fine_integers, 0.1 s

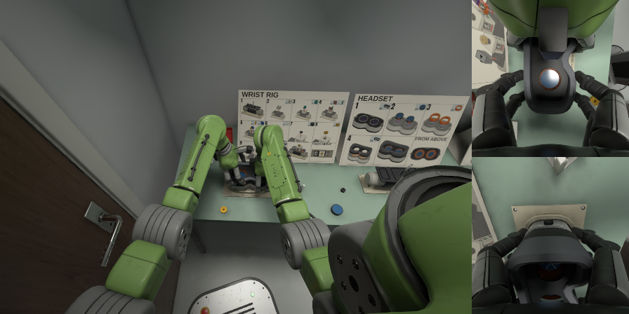R 479 -247 37, 0 -1 -100, -94 34 0, 65, tips 19 -42 146, 18 39 146, -18 44 146, -18 -47 146. L 509 -161 85, -11 -32 -94, -94 34 0, 75, tips 19 44 147, 18 -47 147, -18 -42 146, -18 41 146. Base. Head -17 54. Camera 101 -23 786, 56 -17 -81, -30 -95 0
47857,-24669,3660,18045,-25627,100,6464,1869,-4172,14620,1842,3892,14632,-1842,4404,14614,-1842,-4743,14639,50877,-16093,8498,16388,-23285,2849,7480,1914,4423,14651,1842,-4657,14654,-1842,-4177,14628,-1842,4063,14634,0,0,0,-3012,9483

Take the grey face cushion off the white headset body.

47782,-24650,3200,17982,-25591,143,4972,1843,-1036,13859,1842,-880,12764,-1842,-595,12945,-1842,457,13081,50913,-16064,8746,16364,-23244,2864,6030,1877,1245,13959,1842,540,13055,-1842,793,12852,-1842,-943,12683,1,-16,2,-3010,9484
